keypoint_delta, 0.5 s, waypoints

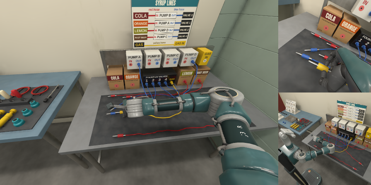R -92 498 380, -27 96 4, -9 -6 99, 3, tips 18 33 106, 18 59 108, 6 44 66, -10 40 59, -21 39 54. Base. Head -6 41. Camera 567, 0 66 75, 100 0 0

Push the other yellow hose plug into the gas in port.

R493436484501499504502500495t502522487i505478485m500501497r499501498l500501498 B500500500 E500500
